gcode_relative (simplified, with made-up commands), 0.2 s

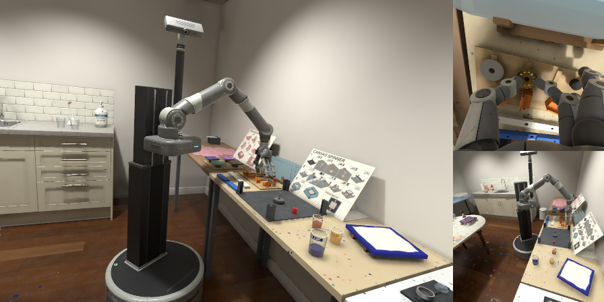R 384 542 53, 0 0 -100, 91 -41 0, 23, tips 0 -25 176, 30 103 172, 0 21 178, -30 103 172. Base. Camera 1062 -1026 516, -51 83 -20, 84 54 10

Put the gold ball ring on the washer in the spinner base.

G91 G1 X2.2 Y-3.5 Z31.1 A0.0 B0.0 C0.0 S7.8
M100 (index) 0.0 -4.7 2.0
M100 (ring) 0.0 -4.7 2.0
